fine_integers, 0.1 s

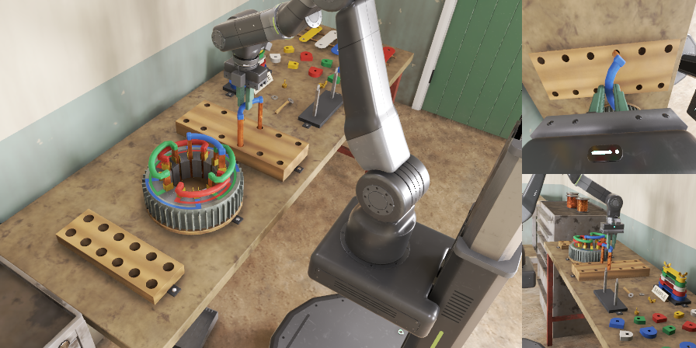R 540 -147 150, -1 0 -100, -100 -1 1, 16. Base. Camera -65 776 891, 37 -64 -67, -84 -54 5
54009,-14707,14974,22253,-22118,-82,1565,0,0,0

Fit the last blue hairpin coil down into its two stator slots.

53976,-14729,17394,22269,-22119,-51,0,1,10,1
